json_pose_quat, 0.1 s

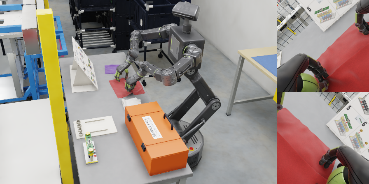R 478 -81 15, 1 0 -100, 97 23 1, 43, tips 14 18 124, 24 76 125, 6 76 125, -10 40 66, -21 39 59. L 454 110 34, 0 0 -100, -100 9 0, 0, tips 17 -44 122, 23 -58 125, 7 -57 124, -10 -43 56, -22 -42 51. Base. Camera 911 1927 1257, -23 -80 -55, -97 25 3
{"right": {"position": [0.478, -0.081, 0.015], "rotation": [0.001, 0.620, 0.784, 0.004], "gripper": 0.043, "thumb": [0.014, 0.018, 0.124], "index": [0.024, 0.076, 0.125], "middle": [0.006, 0.076, 0.125], "ring": [-0.010, 0.040, 0.066], "little": [-0.021, 0.039, 0.059]}, "left": {"position": [0.454, 0.110, 0.034], "rotation": [0.001, -0.674, 0.739, -0.002], "gripper": 0.000, "thumb": [0.017, -0.044, 0.122], "index": [0.023, -0.058, 0.125], "middle": [0.007, -0.057, 0.124], "ring": [-0.010, -0.043, 0.056], "little": [-0.022, -0.042, 0.051]}, "base": [0.000, 0.000, 0.000]}

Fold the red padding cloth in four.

{"right": {"position": [0.477, -0.081, 0.011], "rotation": [0.001, 0.620, 0.784, 0.003], "thumb": [0.015, 0.018, 0.125], "middle": [0.007, 0.076, 0.126]}, "left": {"thumb": [0.018, -0.057, 0.116], "index": [0.022, -0.049, 0.122], "middle": [0.006, -0.049, 0.121], "little": [-0.021, -0.041, 0.051]}}
